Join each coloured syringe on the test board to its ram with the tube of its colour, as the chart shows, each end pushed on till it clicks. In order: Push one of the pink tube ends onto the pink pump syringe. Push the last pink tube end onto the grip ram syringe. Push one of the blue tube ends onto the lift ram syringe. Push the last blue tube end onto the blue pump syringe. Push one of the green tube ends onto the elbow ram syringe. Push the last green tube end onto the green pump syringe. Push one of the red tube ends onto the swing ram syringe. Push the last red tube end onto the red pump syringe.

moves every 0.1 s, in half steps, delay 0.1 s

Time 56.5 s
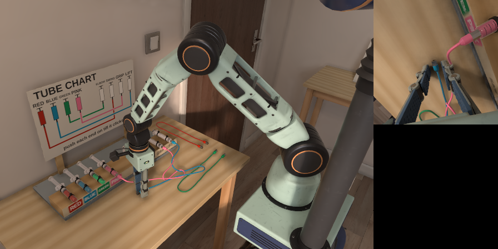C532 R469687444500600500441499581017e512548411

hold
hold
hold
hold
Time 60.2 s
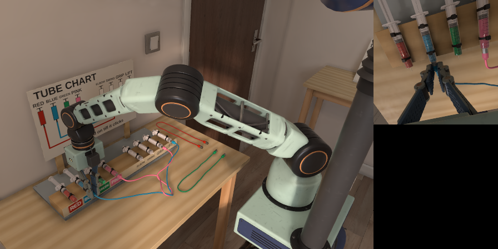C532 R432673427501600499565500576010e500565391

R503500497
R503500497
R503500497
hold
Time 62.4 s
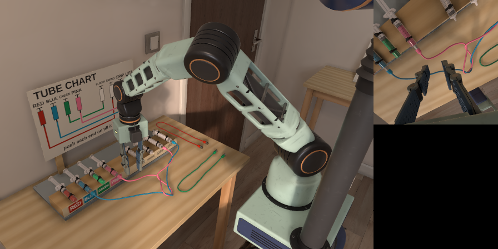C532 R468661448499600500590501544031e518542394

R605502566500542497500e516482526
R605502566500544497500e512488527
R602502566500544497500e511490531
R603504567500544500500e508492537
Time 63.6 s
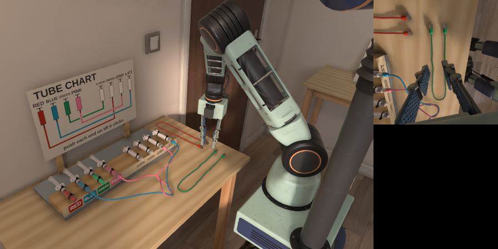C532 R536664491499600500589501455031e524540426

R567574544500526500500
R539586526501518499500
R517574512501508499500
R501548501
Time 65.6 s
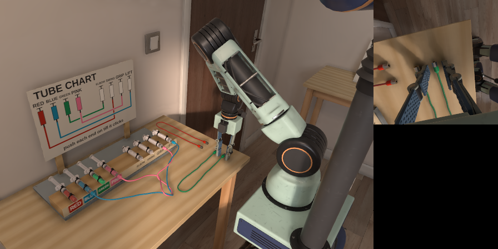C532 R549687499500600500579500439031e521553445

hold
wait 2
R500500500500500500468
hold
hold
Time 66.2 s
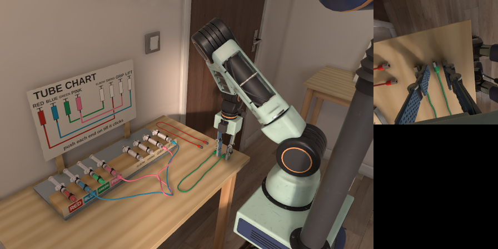C532 R550687499500600500579500439028e521553445

hold
hold
hold
hold
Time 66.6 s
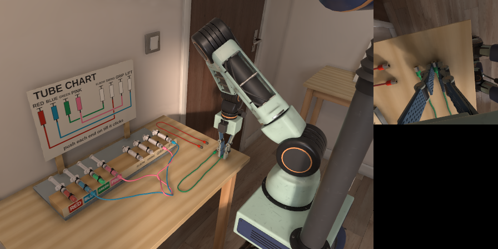C532 R549687499500600500579500439010e521553445

hold
R501474499500496500500
R499444499501492499500
R489416491500480500500
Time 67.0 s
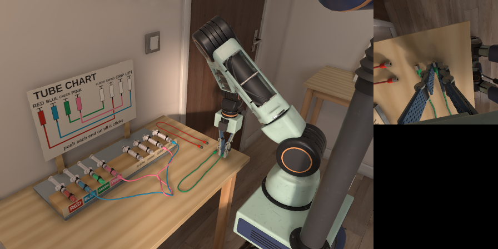C532 R549681499500600501581500441010e522549442

R473404484500464500500e518444430
R444420471500452500500
R415454454499448499500
R398480446499440499500
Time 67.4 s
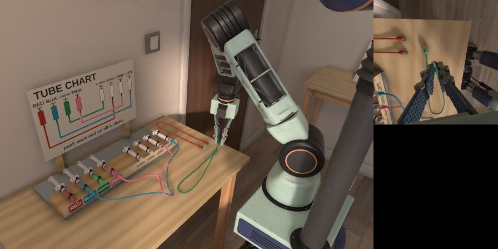C532 R538665493500600501595501470010e526539426

R392494443499436499500
R394500444500434500500e492492452
R392502443499434501500e491496456
R395500443499434501500e492498463
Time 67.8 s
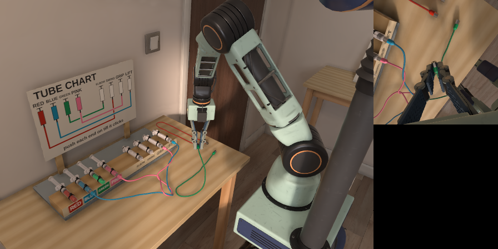C532 R514664481501600501598499519010e524537415

R395500443499436501500e492502469
R392500443500440503500e489506471
R394504447500444503500e482512476
R395518463499450501500
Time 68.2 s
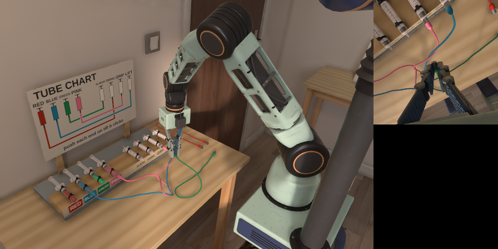C532 R491665468500600501580499560010e521538408

R399534478499460501500
R424542498499474501500
R455538510500488503500
R480522511
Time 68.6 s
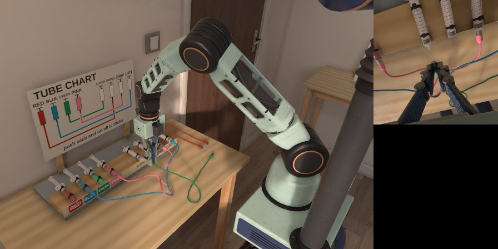C532 R475671466501600500565499576010e514546409

hold
R500500503501500501500
R501500501
R501500501
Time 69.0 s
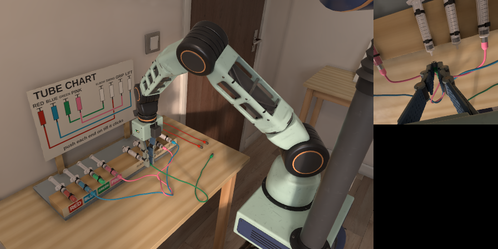C532 R474673467500600500565500576010e512548411

R497500506
R491498511
R488500511
R490500510
R490500510
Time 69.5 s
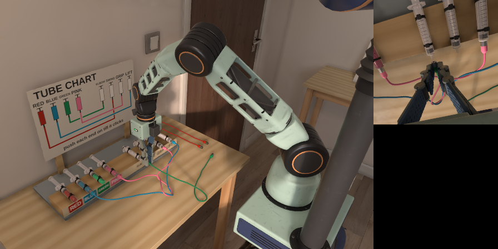C532 R472673469500600500565500576010e511549412

R488500511
R493500507
hold
hold
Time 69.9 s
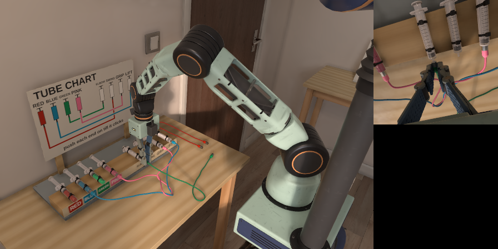C532 R470673470500600500565500576010e510550413

hold
R491498511
R484498515
R483498517
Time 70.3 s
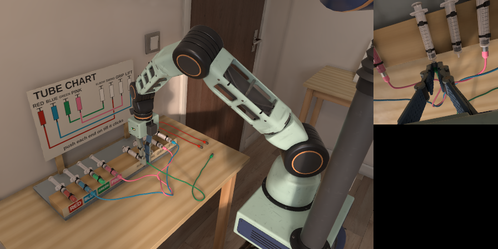C532 R470673471501600499564500576010e509551414

R481498518
hold
hold
R497498506
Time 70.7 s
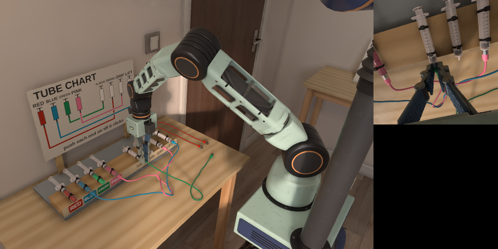C532 R469673472501600499564500576010e508552414

R503498500
R504498499
R504498499
hold
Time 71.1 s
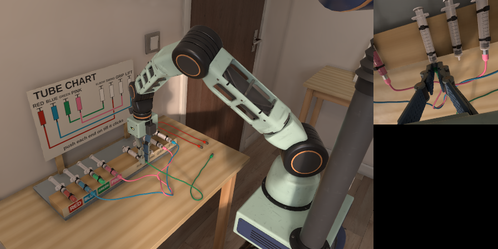C532 R469673472500600500565500576010e510551413

hold
R500500500500500500500
hold
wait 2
R501500499500500500521
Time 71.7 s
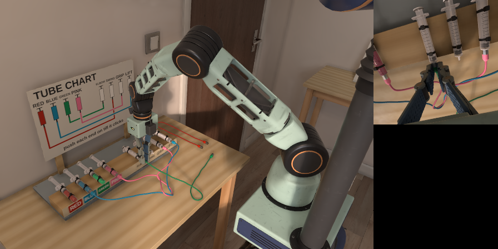C532 R469673472500600500565500576010e510551413

hold
hold
hold
hold
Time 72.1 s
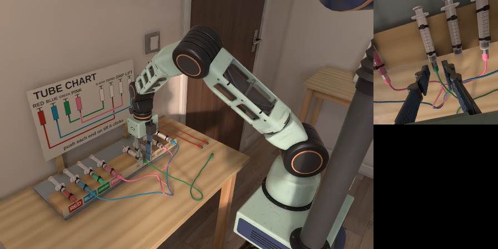C532 R469673471500600500565500576031e510551413

hold
R503488500
R507462499500504500500
R524444502500514500500
R556444515499528499500
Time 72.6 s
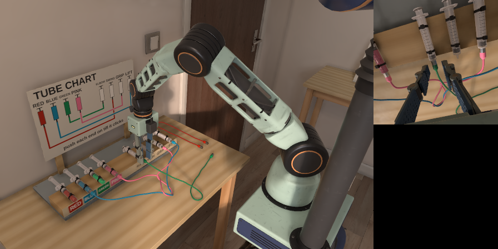C532 R470668471499600501566500575031e513546412

R588456531499542499500
R608480543499554499500e531472506
R614500546500560500500e520484515
R615506548500566497500e515490522
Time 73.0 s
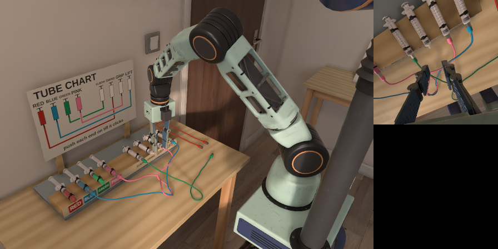C532 R490661478499600500587501548031e520540413

R616504549500568497500e512494527
R615506550499568499500e509500530
R615510550500568500500e506504538
R614514549500564497500e503510544
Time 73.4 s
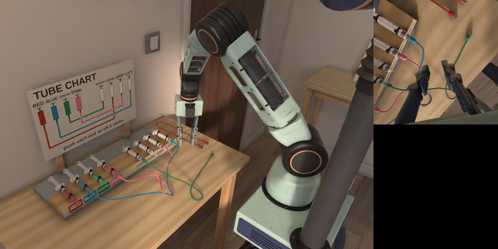C532 R515662489499600500600501500031e523539421

R604532544500556497500e498520552
R583566534501548499500e487538565
R555588522500538500500e480548566
R525582512500522500500
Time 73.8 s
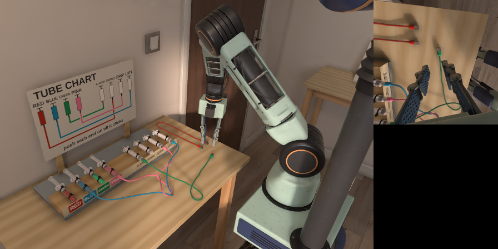C532 R535672497499600500592500460031e521546434

R506556503501508499500
R499526499
hold
hold
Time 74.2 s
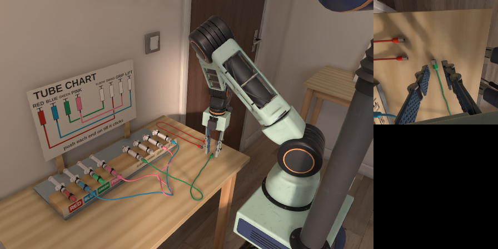C532 R537683498500600500589500454031e519551438

hold
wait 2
R500504500
R499508501
R499510501500502500500
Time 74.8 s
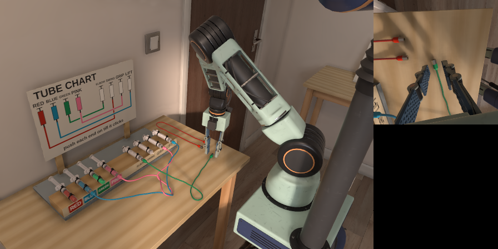C532 R537683498500600500589500454031e519551439

R499510501
R500512500
R500512500
R500512500
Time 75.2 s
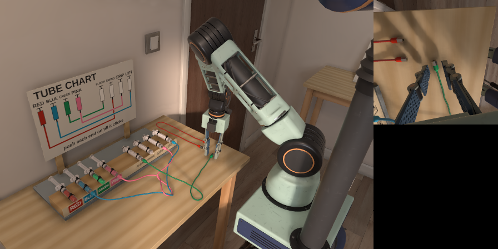C532 R537685498500600500589500454031e518552440

R500510500
R500510500
R500500500
hold
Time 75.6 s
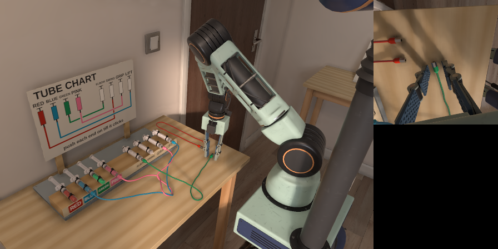C532 R537687498500600500589500454031e518553440

hold
R500500500
hold
hold
R500500500500500500468
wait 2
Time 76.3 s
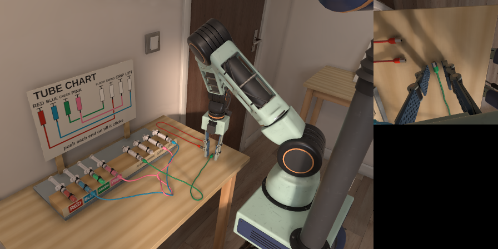C532 R537687498500600500589500454030e518553440

hold
hold
hold
hold
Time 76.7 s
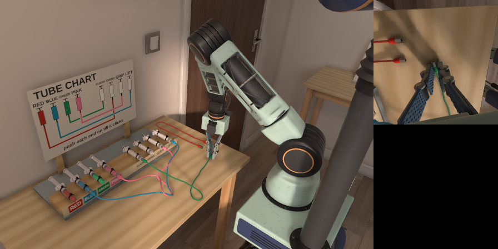C532 R537687498500600500589500454010e518553441

hold
R500472500500498500500
R499442499500494500500
R487412490500484500500
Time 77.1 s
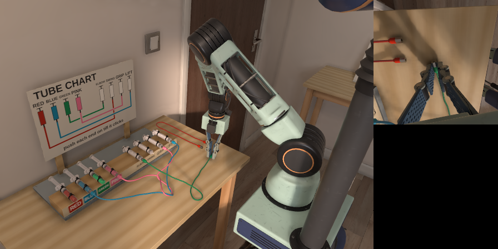C532 R537683498500600501589500455010e520549437

R474400478499476499500
R447422454499470499500e512456420
R421458435499466499500
R404484423499462499500
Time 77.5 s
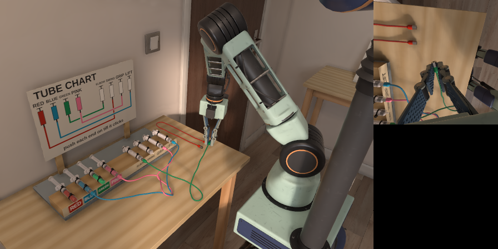C532 R529665491499600501596501472010e524539421

R403496422499458499500
R404500420499456501500
R404500420499456501500e497496448
R403500422499454501500e493502449
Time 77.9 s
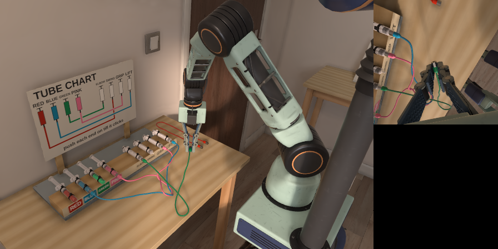C532 R507664474500600500600500503010e523537408

R403502422500454500500e492504455
R404502423499454501500e491506459
R403500422499454501500
R403500422499456501500
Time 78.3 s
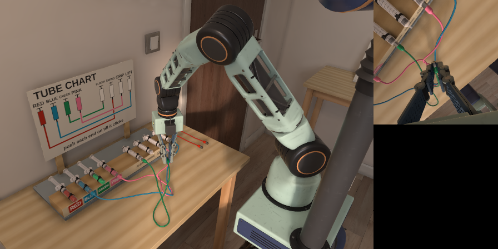C532 R486664458501600500593499537010e521539398

R403500422499458501500
R403500422499462501500
R404502426500464503500e475528468
R402516439500468503500
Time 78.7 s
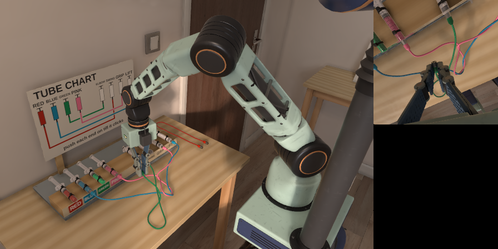C532 R465664441501600500577499563010e516544392

R400532454499474501500
R424542484499482501500
R452542508
R478526515500498503500
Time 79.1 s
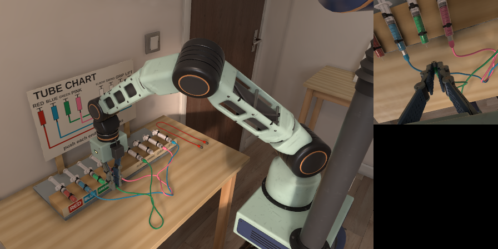C532 R446671433501600500565499576010e507555392

hold
hold
hold
R500500500
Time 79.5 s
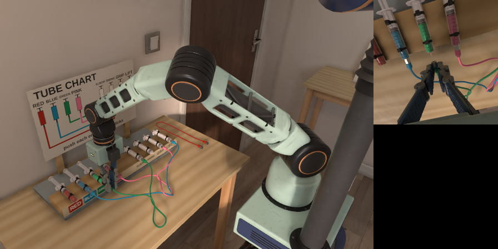C532 R445673434500600500565500576010e506556392

hold
R494500503
R490500507499498501500
R491500508
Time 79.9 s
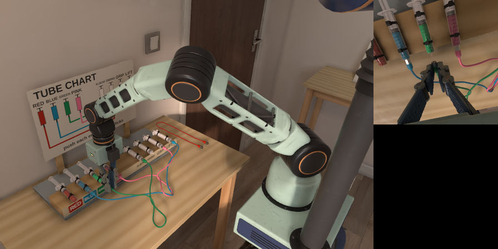C532 R444673435500600500564500577010e505556393

R493500510500500500500
R490500510
R487500510
hold
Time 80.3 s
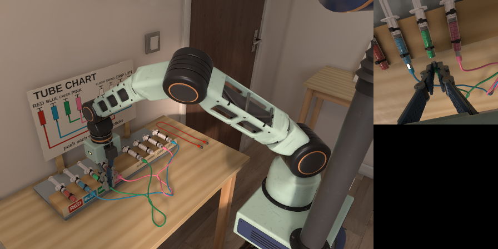C532 R442673437500600500564500577010e504558395

R496500504
hold
hold
R491498508
R486498514
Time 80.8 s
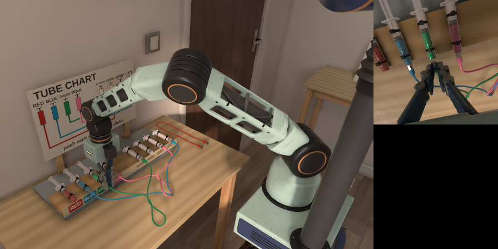C532 R442673437500600500564500577010e504559395

R481500515
R481500515
R483500514
hold
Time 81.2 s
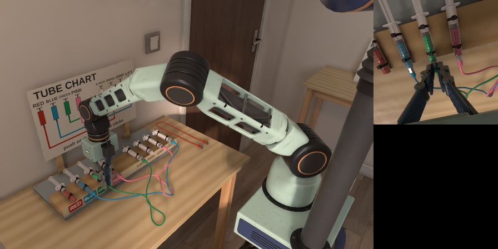C532 R440673438502600499564500577010e502560397

hold
R496500504
R501500499
R503500497
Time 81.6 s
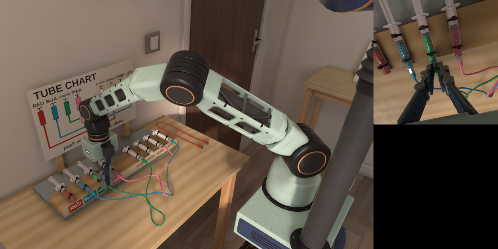C532 R440673438500600500564500577010e503559396

hold
hold
R503498497500500500521
hold
hold
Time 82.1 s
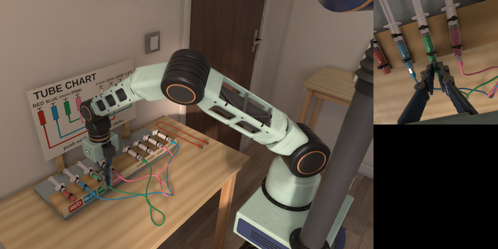C532 R440673438500600500564500577014e504558395

hold
hold
hold
R501486501499498499500
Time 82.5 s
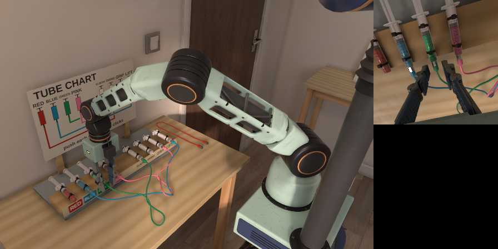C532 R441673438500600500564500577031e504558395

R504460499500494500500
R521442513500480500500e527462499
R550442538500462500500
R572460564500448500500
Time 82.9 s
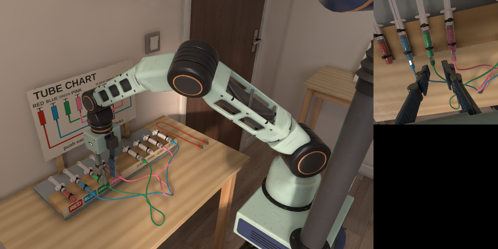C532 R446663441500600501552500586031e509551397

R585482579499436501500
R589498584497428500500
R589504587500422500500
R589504587500416500500e537474562
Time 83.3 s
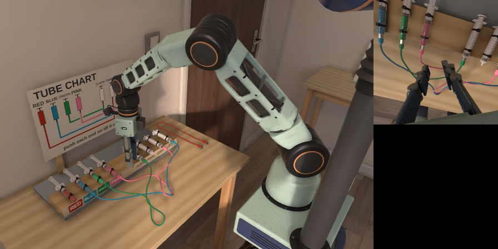C532 R465661459499600500502500600031e519541410

R590502588500410500500e537480562
R587502585500408500500
R587502585500408500500
R587504585500408500500
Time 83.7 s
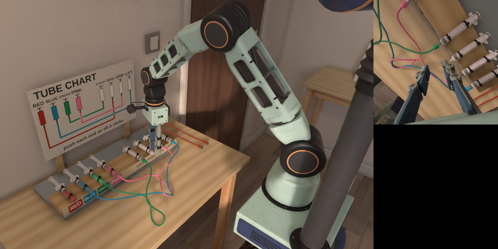C532 R484662478500600499439500579031e528537425

R589504587501406501500
R587502585501408501500
R589502587501408501500
R590502588501410501500e546504559
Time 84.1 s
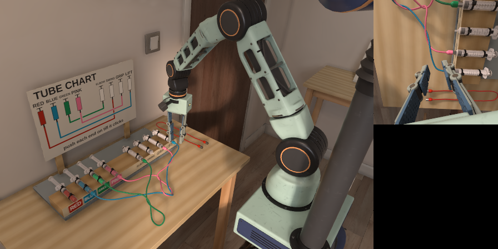C532 R503662496500600500402500521031e539536439

R590504585500416500500e551508559
R579504577500428500500e562510562
R565508562500446500500e570510561
R553510549500458500500e585514563
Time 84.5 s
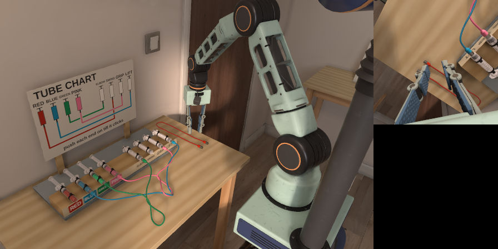C532 R520664513500600499405500469031e551538453

R549512545503462500500e603522567
R551540548503460500500e616546580
R547574546501456501500e617578593
R529584533501466501500e590584580
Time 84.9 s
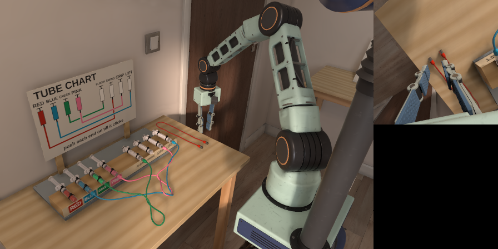C532 R530673522501600500419500441031e575548470

R511570514501484501500e553564552
R499540501e521534524
Re507512507
hold
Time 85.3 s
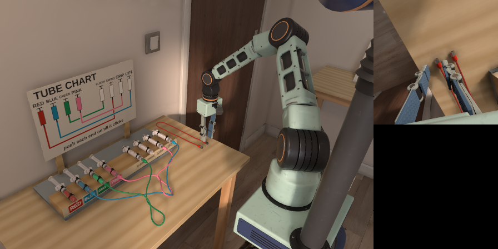C532 R532683524500600500424500435031e582558477

hold
hold
R497504500500498500500
R496508499e504510507
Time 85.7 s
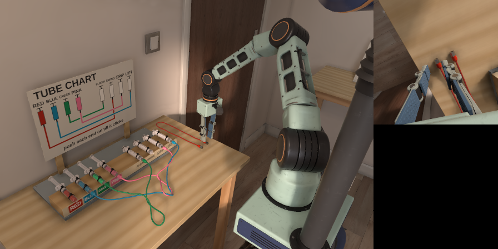C532 R531683524500600500424500435031e582558477

R494510500e508514509
R494510500e508514509
R496510499500498500500
R499510499
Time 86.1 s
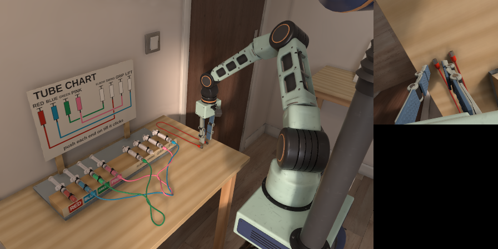C532 R530685524500600500425500434031e583560479

R500512500
R500512500
R500512500
R500512500
